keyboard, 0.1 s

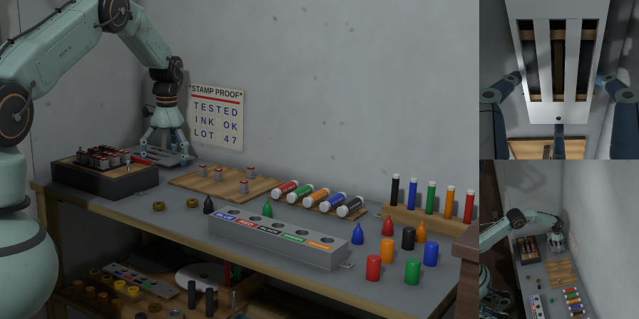R -200 496 1633, -1 100 0, 94 1 35, 116, tips 0 -69 147, 57 33 147, -55 31 147. Base. Camera 517, 0 29 96, 100 -1 0

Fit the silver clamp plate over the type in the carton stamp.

> r1 x15
